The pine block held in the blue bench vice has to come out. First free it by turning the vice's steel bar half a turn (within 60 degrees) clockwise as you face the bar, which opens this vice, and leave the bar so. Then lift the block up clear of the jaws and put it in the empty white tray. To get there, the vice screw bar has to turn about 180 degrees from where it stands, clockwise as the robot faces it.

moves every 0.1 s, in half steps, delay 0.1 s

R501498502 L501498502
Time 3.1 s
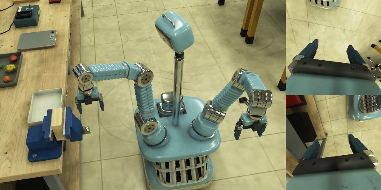C544 R426754491500600500599500513094e488731527 L603757445500600500599500513094e613736515

R501492502 L501492502
R501482502e500484500 L500482503e500484500
R498466501e500466500 L498466501e501466502
R498452501e500454500 L501452502e500454500
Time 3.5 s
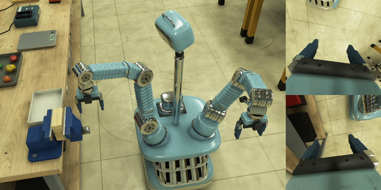C544 R426751491500600500599500513094e488728527 L603753445500600500599500513094e612733515

R500444503e496456498 L501444502e498456494
R501444502e496458498 L500444503e498458494
R501452502e497458500 L501452502e499458498
R501456502e500458500 L500456500e499458498
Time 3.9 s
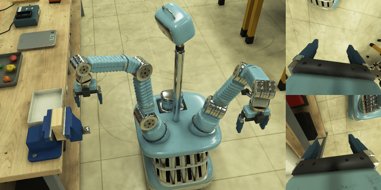C544 R426741491500600500599500513094e487720527 L603743446500600500599500513094e612726514

R500458503e500458500 L498458501e500458500
R500458503e500458500 L501456502e501458502
R501456502e500458500 L501454502e500458500
R501456502e500458500 L501456502e500458500
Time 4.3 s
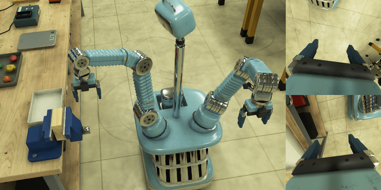C544 R426732491500600500599500513094e487711527 L603735445500600500599500513094e612717514

R501464502e504458502 L500466503e502456506
R500480503e507468502 L500480503e505468509
hold
hold
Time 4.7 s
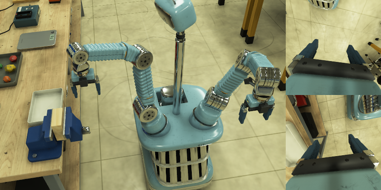C544 R426727491500600500599500513094e488703527 L603729445500600500599500513094e613708515

hold
hold
R500496500499502498500 L497496502
R499494493495510497500 L477498500494506502500
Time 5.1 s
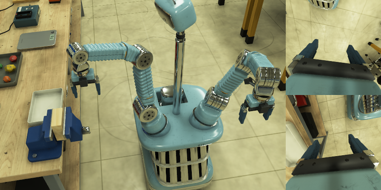C544 R426727491500600500599500513094e488703527 L603729445500600500599500513094e613708515

R500492484488522494496 L453500499487512503494
R497490474481538489500 L422500498479518506500
R497488467478548485500 L401502497475522507493
R494486464476552483500 L388504497473526508500
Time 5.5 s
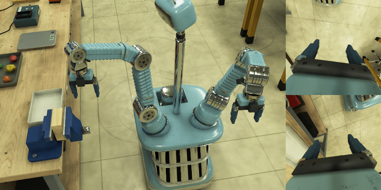C544 R426725486505599490600494493090e486703526 L591730445497599490600504503084e612707518

R494484464477552480496 L388504497472526509496
R494484464477552477500 L387504495471526512500
R496484465479552473497e490500485 L385502496474526515496
R494480467479552473500e490500485 L386502498475526517500
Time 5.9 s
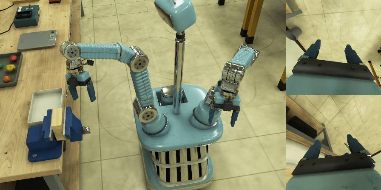C544 R425723478512595470588476459083e483703524 L567732444487595472598509483076e612706524

R492480468481550472500e491502489 L386502498474526518496
R492478471481548469500 L385502499475526520500
R491476472483548465496 L386500501477526523496
R491474472483548462500 L386500501479524525500
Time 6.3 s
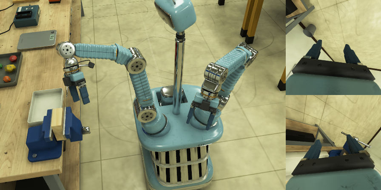C544 R423719471518586452560452436079e481703521 L542733443469586461591516463068e610706525

R489474473483546462500 L386500501479524525496
R487472477483544460500 L386500501480524526500
R487470480485544458495 L387500502482524529497
R486470483485542456500 L384500502484522531500
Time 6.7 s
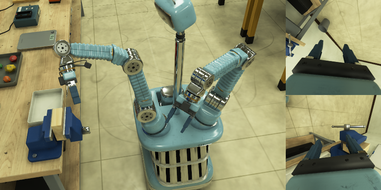C544 R420714465523574436519432429074e477704520 L518733443447573457580525445061e607706522

R488468484485540456500 L387498502485520530496
R484466487486540453500 L388498504486520531500
R484466490484538451496 L388498504486520534496
R484466490486536450500 L390498503487520536500
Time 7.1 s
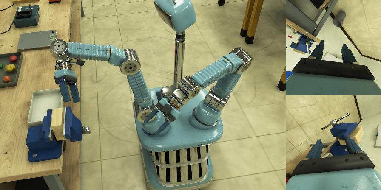C544 R416708462524558422474427437070e475704520 L494734444427555460564534431053e602706516

R484466490486534447500e492502493 L390496503490518536496
R484466490486530447500e494502492 L393496503493516536500
R484468490485530446500 L393496503493516536496
R484468487487528444500 L394496502494516538500
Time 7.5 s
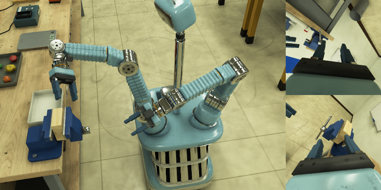C544 R413701459523541412434440455070e474705519 L470734444411533467545543422045e594710503

R486470483485526443497 L396494500497514538500
R487474477484524441497 L408494499497512535500
R490478477485522443500 L423494499496510531497
R494484477486518447500 L446494496499506524500
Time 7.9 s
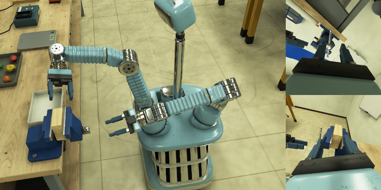C544 R409696455519522404408471475067e474705520 L449734445403509476526550417042e584721483

R497490480488516456500 L466494496500504516500
R500492484491512469500 L483494498499502508500
R501496492494508479500e511498494
R502498499
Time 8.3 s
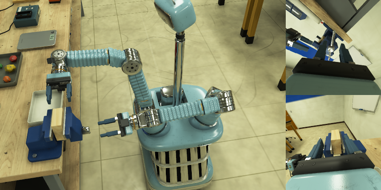C544 R408695450514510401401497486067e478704521 L442733444402500478519552417042e578730474

hold
R504496502500500500500
R501496502
hold
hold
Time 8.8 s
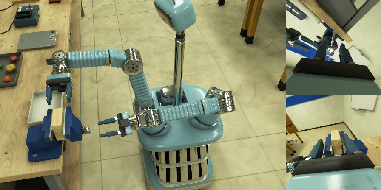C544 R408695450513509401401500487067e479704520 L442733444402500478519552417042e578731474

hold
R502494503 L502494503
R504492505
L504494505
hold
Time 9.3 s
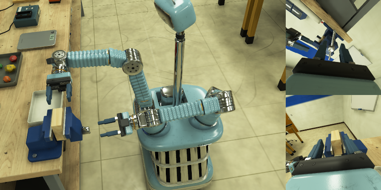C544 R408694450513509401401500487067e479704520 L443733444402500478519552417042e578730474

hold
hold
L486496498500500500495
L471498495500500500489
L459498494
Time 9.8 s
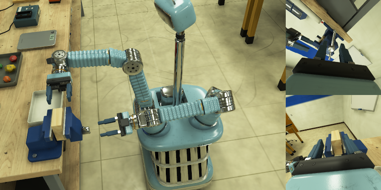C544 R408694450513509401401500487067e479704520 L440733444402500478519552417032e575731474

L459498494500500500495
L461496493
L464496493
L472496497
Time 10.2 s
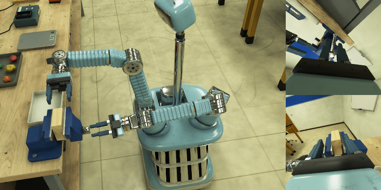C544 R408694450513509401401500487067e479704520 L433733442402500478519552417026e568733474

L483496498
L493496501
L498496501500500500497
hold
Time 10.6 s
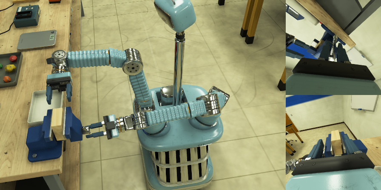C544 R408694450513509401401500487067e479704520 L428733441402500478519552417026e563735475

L501496502500500500477
hold
hold
hold
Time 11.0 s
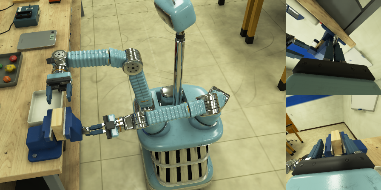C544 R408694450513509401401500487067e479704520 L428733441402501478519552417010e563735475

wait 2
L503500498489500499500
L504502492473500495500
L504504486454500490500
L505504481440500486500
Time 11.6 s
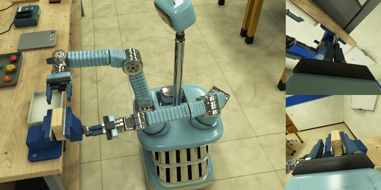C544 R408694450513509401401500487067e479704520 L428734440402500478519544412010e563736474

L506502475432500482500
L506498472424498478500
L506494472423498479500
L506490472421498481500
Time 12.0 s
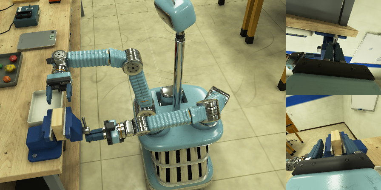C544 R408694450513509401401500487067e479704520 L429735435402499479521493402010e563740471

L507484474420498479500
L506482475423496479500
R502496503 L505478478421498481500
L504474482421498481500
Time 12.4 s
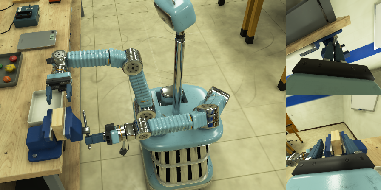C544 R408694450513509401401500487067e479704520 L430732429402500479516437424010e562745467

L504470486421498481500
L503468490420498482500
L503466495420498482500
L502466499420498482500
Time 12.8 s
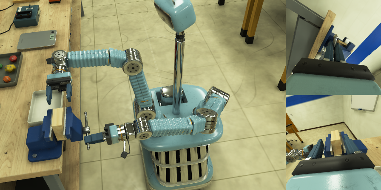C544 R408694450513509401401500487067e479704520 L430727426402500480505404474010e559751465

L501466504421498483500
L501468507421498483500
L500470513421500483500
L500470516421500483500
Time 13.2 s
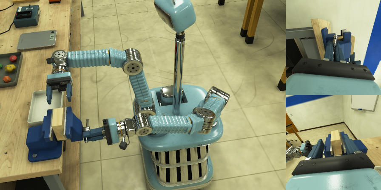C544 R409694450513509401401500487067e479704520 L431720426402500478491409540010e556751467

L499476518431500483500
L501480517440500486500
L500486513456502489500
L500490510471502492500
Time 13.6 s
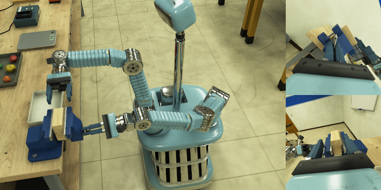C544 R408694450513509401401500487067e479704520 L430716429403500477483437576010e556749468

hold
hold
L501496502
hold
L501496502499502498517
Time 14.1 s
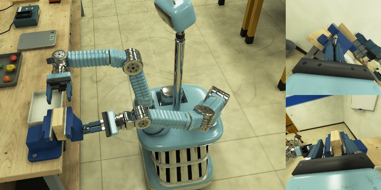C544 R408694450513509401401500487067e479704520 L430715430402499478481448583010e556749468

hold
hold
hold
R503496500500500500497 L505496503500500500515
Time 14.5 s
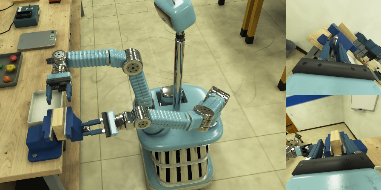C544 R408694450513509401401500487067e479704520 L430715430402500479482448584027e555749468

R504502482 L518496506
R504508463500500500495 L534496511e542492485
R506510452 L554496514e566486481
R505512448498500501496 L565496518e579478484
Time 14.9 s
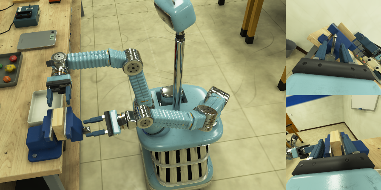C544 R409696446513509401401501487061e478704520 L433715431402500478481448584042e560748466

R506512447 L570498518e584476490
R506512449 L564500516e575480495
R506508462 L548498513502500499500e554486498
R503504478 L531496511
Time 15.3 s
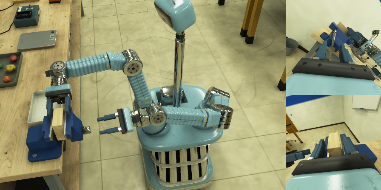C544 R410699433514509401401500486057e476704519 L448715434402500478481448584042e580742464

R501500492 L515498509
hold
hold
R502496503500502500460
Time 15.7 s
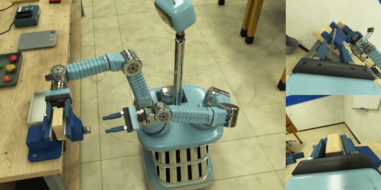C544 R410700431514509401401500486057e476704518 L451715435402500478481448583042e582741464

R502496503500500500460 L502496503
R502496503500500500460
R502496503500500500490
R502496503501500502490
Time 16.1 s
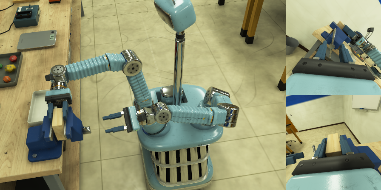C544 R410700431513509401401500487042e476704518 L451715435402501478481448583042e582741464

R502496503501500502490
R502496503500500500500
hold
hold
hold
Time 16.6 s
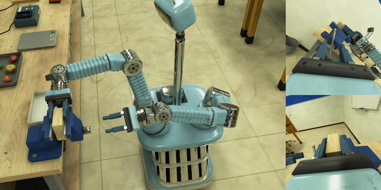C544 R410700431513509401401500487042e476704519 L451715435402501478481448583042e582741464

hold
R502484503
R501468502
R501446502
R500432503
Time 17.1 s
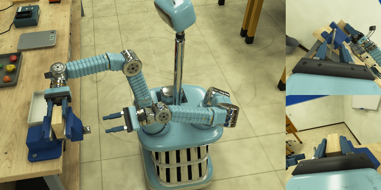C544 R410696431513509401401500487042e476704518 L451715435402500478481448583042e582741464

R499426511
R496428521
R493446543498504501500
R488466566497508500500e513498500
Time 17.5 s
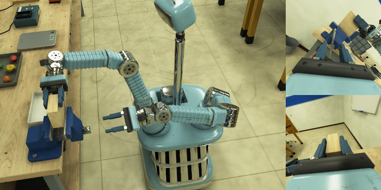C544 R409682434513510401401500487042e472705518 L451715435402500478481448583042e582741464

R477482584497516500500e524496501
R462494591500522500500e521496504
R447502590500526500500e511498504
R438512582498526501500e501500502
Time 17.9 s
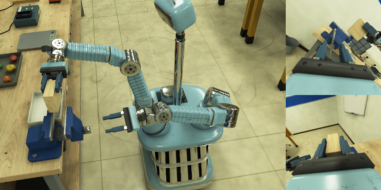C544 R403679451500509400400500500042e476704519 L451715435402500478481448583042e582742464

R437532575498526501500
R440552570500528500500
R447566562500528500500
R452572558500528500500
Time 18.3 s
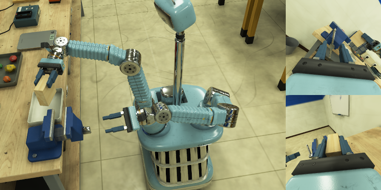C544 R389688467480508402402500520042e477704519 L451715435402501478481448583042e582742464

R460568549502524499500
R468558540502520499500
R475542530500514500500e504500492
R486524521500510500500
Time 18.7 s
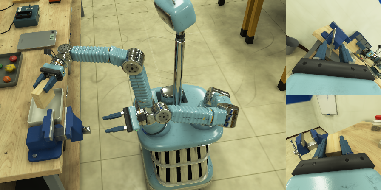C544 R381702476465509407406500535042e481704520 L451715435402501478481448583042e582742464

R493510511
R499500506
hold
hold
R501508502
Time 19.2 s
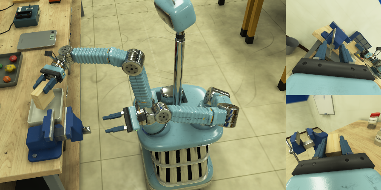C544 R380705478462509408408500538042e481704519 L451715435402501478481448583042e582742464

R501522502
R502528503
R502526503
R502522503
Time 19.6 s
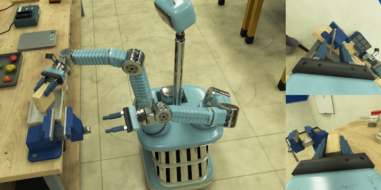C544 R380709478462509408408500538042e481704519 L451715435402501478481448583042e582742464

R501518502
R503510500
R503506500
hold
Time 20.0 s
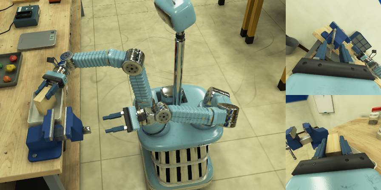C544 R380714478462509408408500538042e481704519 L451715435402501478481448583042e582742464

hold
R501498502501500502518
hold
hold
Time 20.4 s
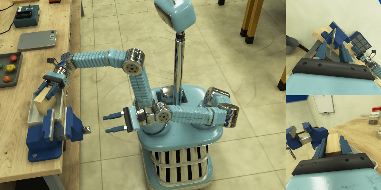C544 R380714478462509408408500538049e481704519 L451715435402500478481448583042e582742464

hold
R502494506500500500506
R506486513
R510474523500500500503
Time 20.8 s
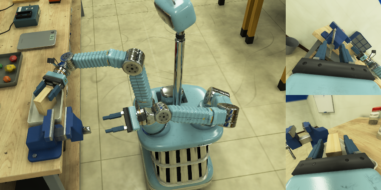C544 R380714478462509408408499538066e481704519 L451715435402501478481448583042e582742464

R516458533
R519448544498500501504
R520442548e505500496
R520444548e499500496
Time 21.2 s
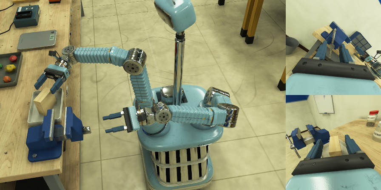C544 R383706485462509408408499538073e483703519 L451715435402500478481448583042e582742464

R517450545
R514456537500500500503
R511468527
R508478517
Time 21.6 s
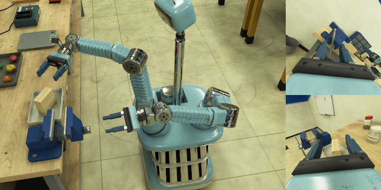C544 R386697493462509408408499538076e482703519 L451715435402500478481448583042e582742464

R505488509
hold
R502496503
hold
